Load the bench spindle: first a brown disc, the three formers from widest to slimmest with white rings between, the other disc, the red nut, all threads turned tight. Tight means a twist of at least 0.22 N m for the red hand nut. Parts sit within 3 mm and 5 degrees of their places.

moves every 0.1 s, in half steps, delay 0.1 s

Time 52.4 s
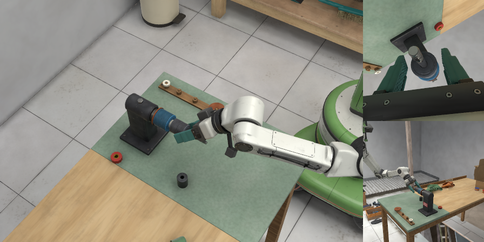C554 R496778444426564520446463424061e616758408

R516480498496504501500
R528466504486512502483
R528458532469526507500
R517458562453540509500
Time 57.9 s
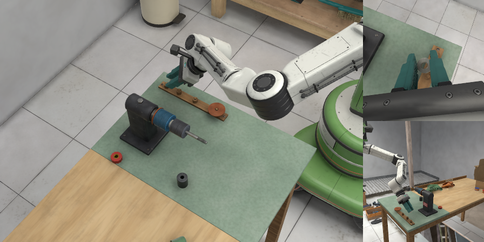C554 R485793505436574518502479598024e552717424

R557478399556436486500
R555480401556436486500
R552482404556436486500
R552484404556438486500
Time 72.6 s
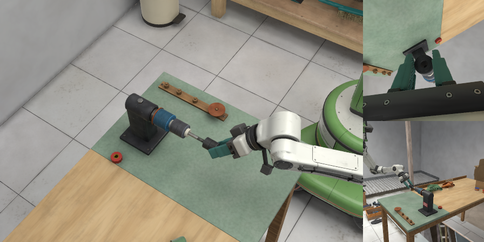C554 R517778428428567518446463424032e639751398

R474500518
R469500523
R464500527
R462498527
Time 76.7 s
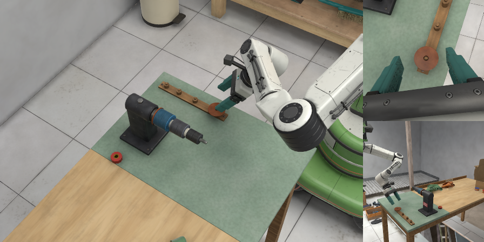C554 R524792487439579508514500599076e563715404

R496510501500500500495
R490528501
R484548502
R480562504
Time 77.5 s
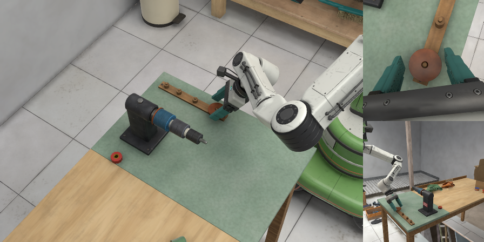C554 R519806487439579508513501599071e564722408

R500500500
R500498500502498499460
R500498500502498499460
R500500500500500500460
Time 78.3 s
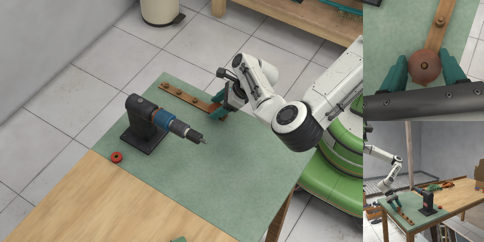C554 R519807488439579508513500599057e564723409

R500488500500500500490e503500495
R500476500
R500470500
R498468501
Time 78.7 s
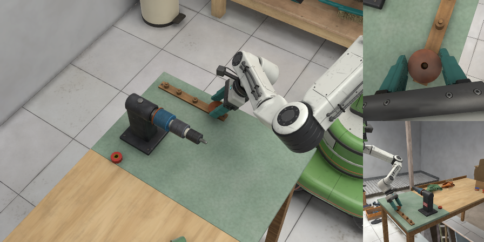C554 R519804487439579508513500599057e564722408

R500480500
hold
hold
hold
R499480498508488500500
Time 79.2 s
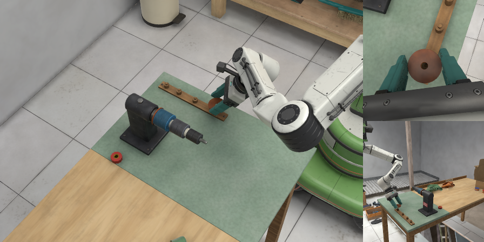C554 R519800487439579508513500599057e563720407

R502462491518476499500
R504448476531462498500
R504444462540450495500
R504444449546442495500
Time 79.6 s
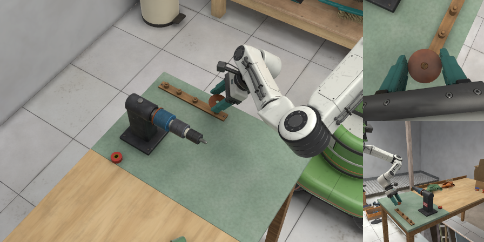C554 R520794485439579508497487599057e568721402

R505450438550438494500
R506458434551436496500
R504466432553436495500
R504472432553438495500
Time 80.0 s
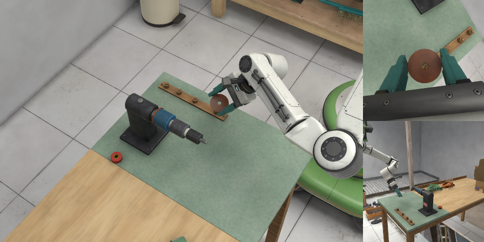C554 R521783473438578509455455577057e588728391

R503476431553438495500
R503478431553438497500
R501480431555440497500
R499482430557442496500e601544519
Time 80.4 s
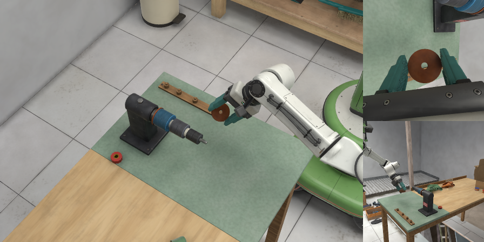C554 R522778458436576511428436527057e611737387

R498486426559442496500
R495490423560444498500
R489496424561448502500
R479504431559454504500
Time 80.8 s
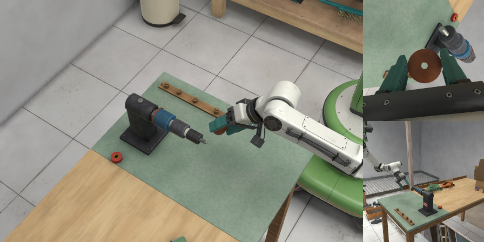C554 R521775442433572515428439467057e631746392

R469510442555464505500
R467516470546478508500
R469518494532488512500
R481512505517496510500
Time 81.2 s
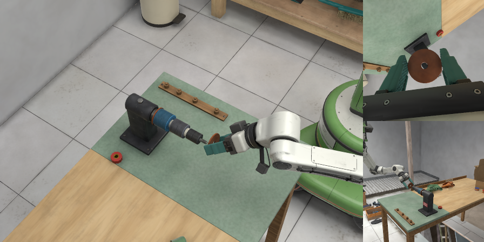C554 R515776431425562524443459428057e639752399

hold
R500500500500500500500
hold
hold
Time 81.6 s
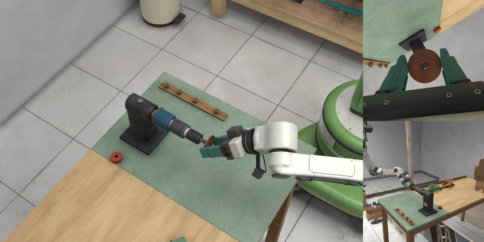C554 R513778431422557527447463424057e640754402

R499500502
R497500503
R495500504
R491500507
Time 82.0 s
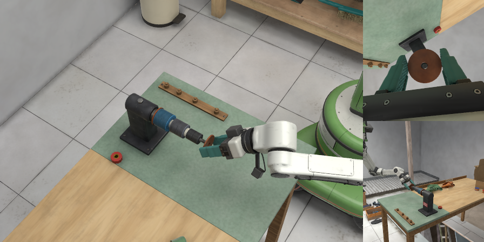C554 R513778432422557527446463424057e639755402

R490500507
R491498507
hold
hold
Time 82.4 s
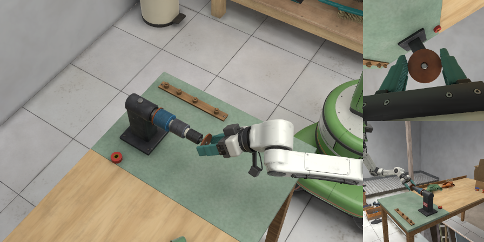C554 R511778433422557526446462424057e637755402

hold
R495500505
R490500509
R484500511
R482500511
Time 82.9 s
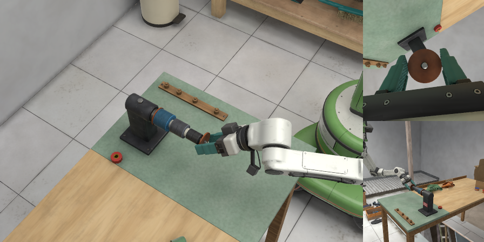C554 R509778434422557527446462424057e636756403

R486500510
hold
R497498503
hold
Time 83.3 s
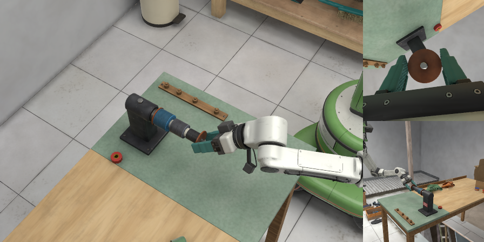C554 R507778435422557526447463424057e633756403

hold
R500500500
hold
hold
hold
R500500500
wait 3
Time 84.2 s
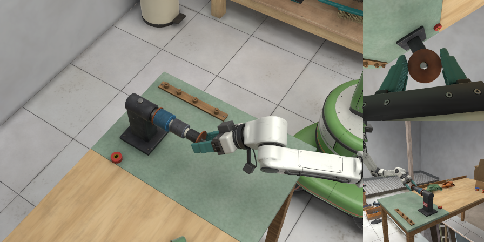C554 R507778435422557527446462424057e633756403

R500500500500500500519
hold
hold
hold
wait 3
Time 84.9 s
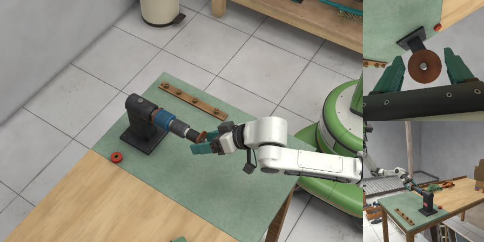C554 R507778435422557527446462424074e633756403

hold
hold
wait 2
R502498499
R504498499 B501498500
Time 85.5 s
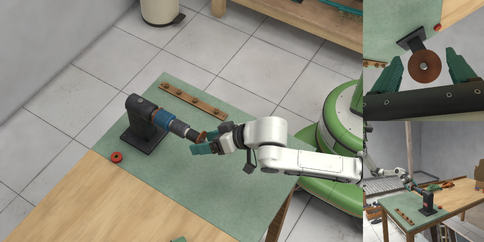C554 R507778435422557527446462424076e633756403

R508500500 B501497500
R508500500 B502496500
R512498499 B502495500
R513500496 B503493500
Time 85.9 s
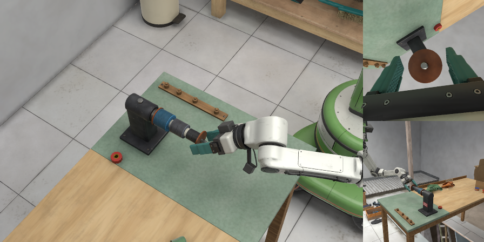C554 R508778435422557527447462424076e633756404

R516500498 B503492500
R517500495 B504492500
R522500496 B504491500
R523500493 B504490500
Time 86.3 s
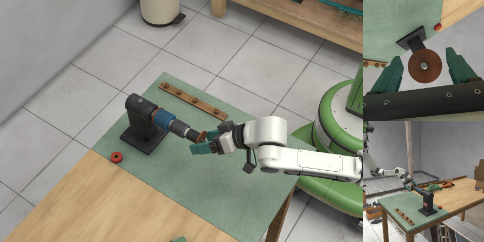C554 R507778435422557527446462424076e633756404

R524500497 B505489500
R526498495 B505488500
R527500494 B505487500
R529498494 B505487500
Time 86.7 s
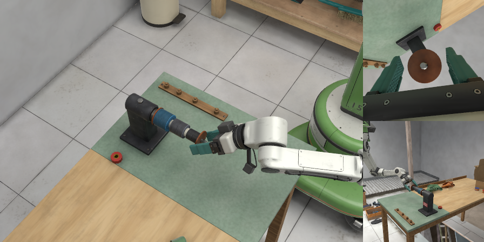C554 R507778435422557526447462424076e634754405

R529500494 B506487500
R531500493 B507486500
R531500493 B506485500
R532500495 B506485500
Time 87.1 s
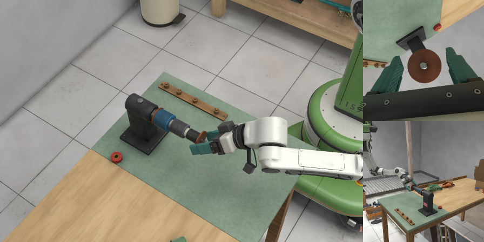C554 R507778435422557526447462424076e634752405

R533500493 B506485500
R533500493 B507485500
R534498495 B507485500
R533500493 B506485500
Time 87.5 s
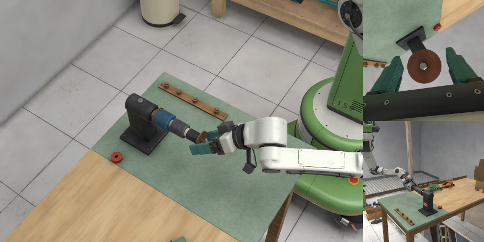C554 R507778435422557526447462424076e634749407

R533500493 B506485500
R531500493 B507485500
R531500493e533488505 B507486500
R531500493 B506486500
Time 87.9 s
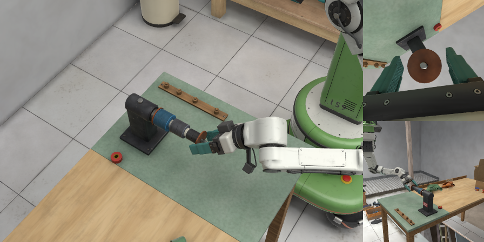C554 R507778435422557526447462424076e634745408

R530498496 B505486500
R527500494 B505487500
R527500494 B505488500
R526500495 B505488500
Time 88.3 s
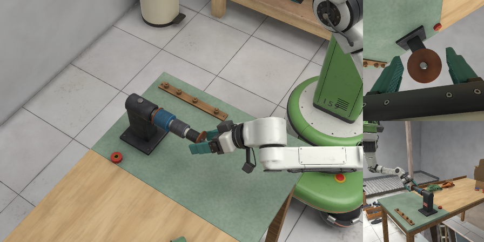C554 R507778436422557526447462424076e634742410

R522498498 B505489500
R522498496 B505490500
R521500494 B504491500
R518500497 B503492500
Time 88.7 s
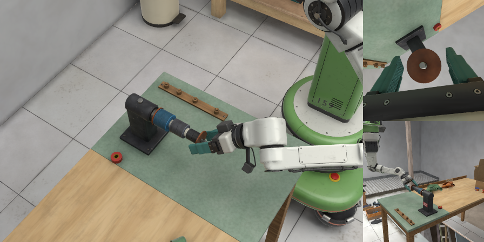C554 R507778435422557526447462424076e634739411

R515500496 B503493500
R513500496 B503494500
R510500499 B502495500
R508500500 B501496500
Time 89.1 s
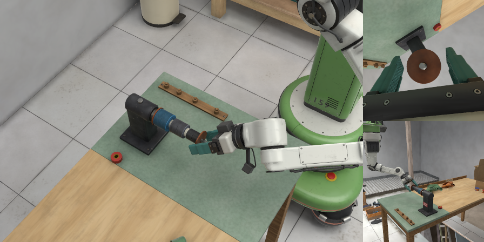C554 R507778435422557526447462424076e634736412

R506500498
B501499500
R502498499
hold
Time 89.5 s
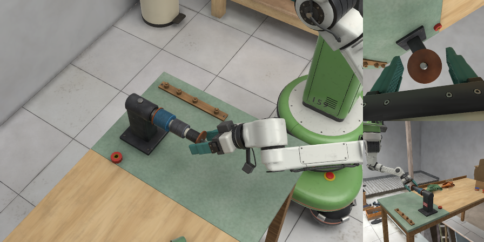C554 R507778435422557527446462424076e634735413

hold
hold
R515484496504496499500
R532466489511492495478
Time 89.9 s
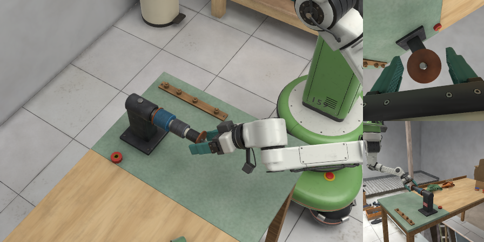C554 R507778435422557527446463424076e634735413

R533444484527478486500
R521430486543466475500e516488504
R482438497550458471500e468540505
R443460504552454471500e419570492
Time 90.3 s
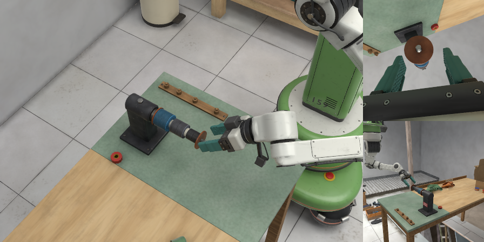C554 R513767433424560526456483412062e640731414

R419484508553448468500e386576478
R414500512555446466500e372568480
R413512516555442466500
R416518518552440464500
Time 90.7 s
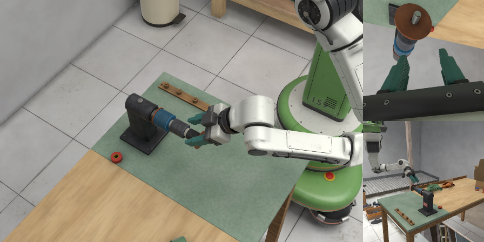C554 R498763434430567524491526404054e618745411

R419522517548438464500
R421526514546438464500
R423530513542436463500
R425532515539434462500e387510511
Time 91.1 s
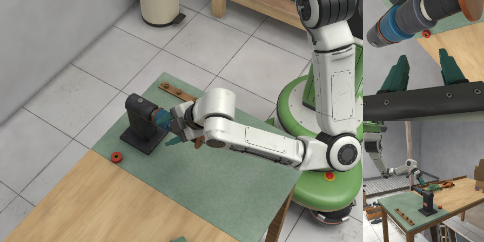C554 R481767437439576521541553426054e591756413

R425534515535432463500e390498506
R427536514531430462500e390490508
R427542514526428461500e389480504
R427544514522428461500e388466502
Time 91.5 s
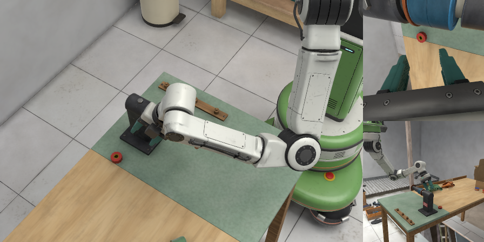C554 R465775440453587516582549472054e567756415

R427550512516428460500e385460512
R429556512509428458500e383458527
R437564512503432460500e388460536
R446568509497438461500
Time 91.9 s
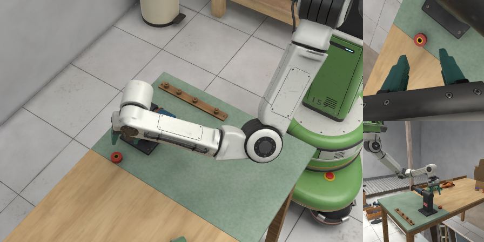C554 R450786443476597509594522525054e543749418

R464562504493450469500
R480552502493464477500
R491530496494480487500
R497510497
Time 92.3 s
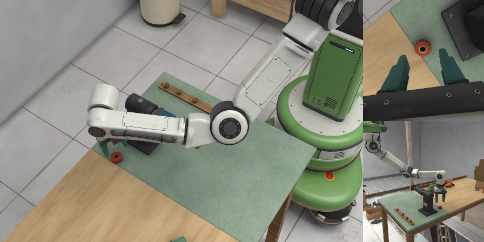C554 R442799445498600501581501558054e525742427

R499498496498498501500
hold
R500500500
R500506500500500500495
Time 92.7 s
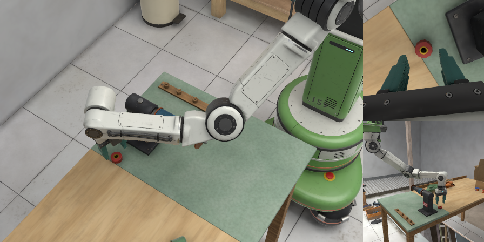C554 R442801445500600500579500561054e523741428

R500520500
R499534502
R499546502
R500546500501500502500
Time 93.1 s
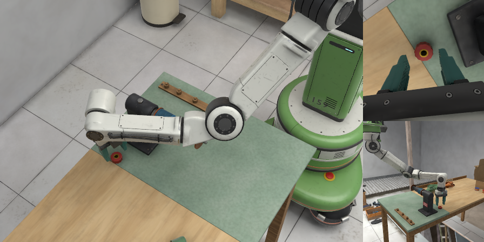C554 R442805445501600500579500561049e523741430

R502532499
R500516500
hold
R500500500
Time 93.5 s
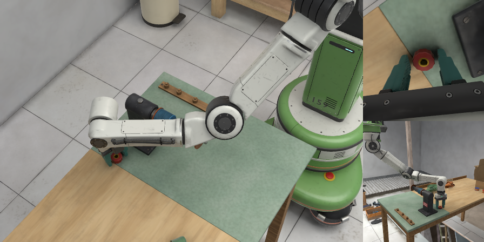C554 R442812445500600500579500561049e523743432

R500498500500500500460
R500498500500500500460
R500498500500500500460
hold
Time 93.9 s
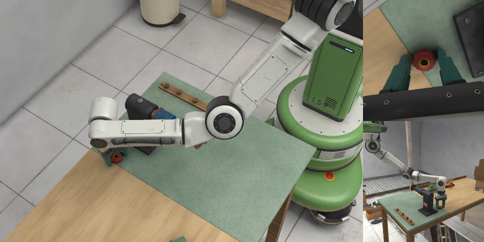C554 R442812445500600500579500561049e523743432

R501500502500500500460
R501500502500500500463
hold
R500490500
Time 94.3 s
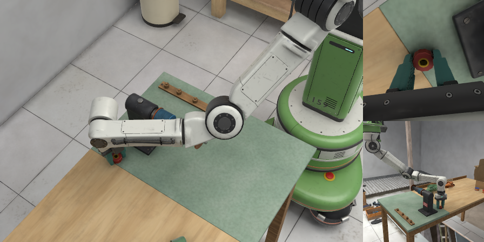C554 R442812445500600500579500561035e523743432

R500478500
R500470500
R502468499e499490488
R500476500
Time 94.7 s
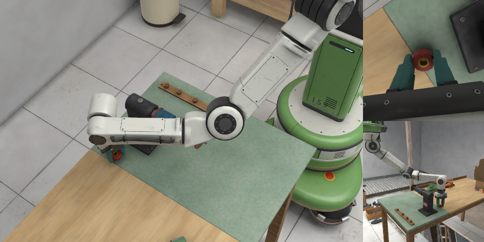C554 R442807445500600500579500561035e524743431

hold
hold
hold
R504478499501492502500
R510454497503482503500
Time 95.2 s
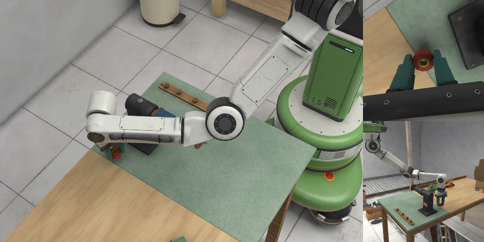C554 R442805445500600500579500561035e523742430

R523432493506470507500
R539420491509460510500
R559414488517456516500e577542472
R573414486525454522500e596556481
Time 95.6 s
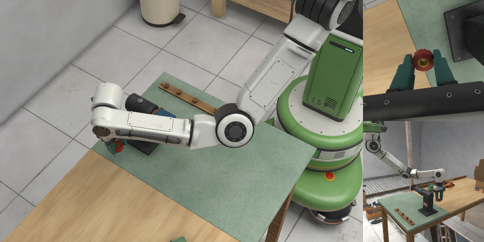C554 R446792444494600504565501576035e531745425

R583420485533456528500e615570503
R587426486540462532500e623576530
R593434482544470537500e625578560
R596440481547476543500e617576592
